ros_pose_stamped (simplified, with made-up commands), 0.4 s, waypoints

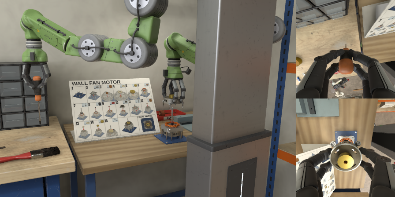R 294 -82 196, 0 -1 -100, -99 13 0, 64, tips 19 -40 146, 18 40 146, -18 41 146, -18 -41 146. L 485 473 269, 0 0 -100, -38 -93 0, 7, tips 19 13 146, 18 -11 146, -18 -11 146, -18 12 146. Base. Camera -663 665 423, 83 -53 -19, -54 -84 1
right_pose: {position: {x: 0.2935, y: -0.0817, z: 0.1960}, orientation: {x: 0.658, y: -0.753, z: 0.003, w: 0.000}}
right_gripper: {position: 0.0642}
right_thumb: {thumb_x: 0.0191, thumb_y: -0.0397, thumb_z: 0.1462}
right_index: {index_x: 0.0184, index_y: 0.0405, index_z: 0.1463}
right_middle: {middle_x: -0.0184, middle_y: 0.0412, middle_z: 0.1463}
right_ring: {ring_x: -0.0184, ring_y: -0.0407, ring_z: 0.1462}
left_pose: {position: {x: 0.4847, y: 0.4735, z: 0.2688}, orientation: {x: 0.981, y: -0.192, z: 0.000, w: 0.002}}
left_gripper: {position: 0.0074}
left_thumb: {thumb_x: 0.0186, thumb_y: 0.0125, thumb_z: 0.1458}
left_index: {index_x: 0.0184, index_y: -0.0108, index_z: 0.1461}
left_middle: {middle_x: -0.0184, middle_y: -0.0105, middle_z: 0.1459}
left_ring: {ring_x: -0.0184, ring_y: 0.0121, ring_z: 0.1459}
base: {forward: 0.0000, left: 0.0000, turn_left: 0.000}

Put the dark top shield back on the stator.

right_pose: {position: {x: 0.2935, y: -0.0798, z: 0.1451}, orientation: {x: 0.659, y: -0.753, z: -0.001, w: 0.000}}
right_gripper: {position: 0.0492}
right_thumb: {thumb_x: 0.0178, thumb_y: -0.0116, thumb_z: 0.1391}
right_index: {index_x: 0.0204, index_y: -0.0016, index_z: 0.1333}
right_middle: {middle_x: -0.0164, middle_y: -0.0008, middle_z: 0.1333}
right_ring: {ring_x: -0.0164, ring_y: 0.0023, ring_z: 0.1322}
left_pose: {position: {x: 0.4836, y: 0.4735, z: 0.2695}, orientation: {x: 0.981, y: -0.192, z: 0.001, w: 0.002}}
left_gripper: {position: 0.0000}
left_thumb: {thumb_x: 0.0174, thumb_y: 0.0036, thumb_z: 0.1426}
left_index: {index_x: 0.0204, index_y: 0.0062, index_z: 0.1376}
left_middle: {middle_x: -0.0164, middle_y: 0.0075, middle_z: 0.1369}
left_ring: {ring_x: -0.0164, ring_y: -0.0088, ring_z: 0.1359}
base: {forward: -0.0001, left: 0.0001, turn_left: 0.000}
